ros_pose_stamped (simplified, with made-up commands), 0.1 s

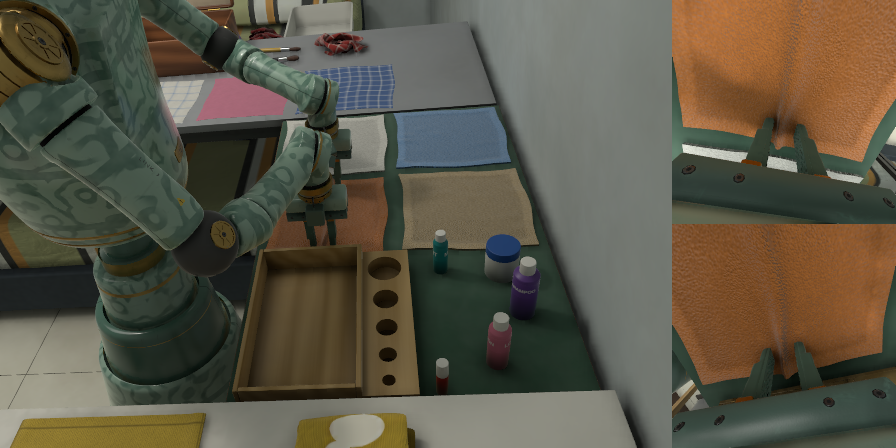R 377 -53 776, 1 1 -100, 99 -15 0, 27. L 408 142 775, -1 0 -100, -99 16 1, 27. Base. Camera 387 -948 1537, 2 78 -63, 99 -10 -10
right_pose: {position: {x: 0.3767, y: -0.0532, z: 0.7755}, orientation: {x: -0.760, y: -0.650, z: -0.006, w: 0.002}}
right_gripper: {position: 0.0269}
left_pose: {position: {x: 0.4078, y: 0.1424, z: 0.7754}, orientation: {x: 0.648, y: -0.761, z: -0.003, w: 0.001}}
left_gripper: {position: 0.0268}
base: {forward: 0.0000, left: 0.0000, turn_left: 0.000}

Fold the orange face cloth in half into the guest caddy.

right_pose: {position: {x: 0.3768, y: -0.0542, z: 0.7731}, orientation: {x: -0.760, y: -0.650, z: -0.005, w: 0.002}}
right_gripper: {position: 0.0209}
left_pose: {position: {x: 0.4071, y: 0.1427, z: 0.7720}, orientation: {x: 0.648, y: -0.761, z: -0.004, w: 0.007}}
left_gripper: {position: 0.0208}
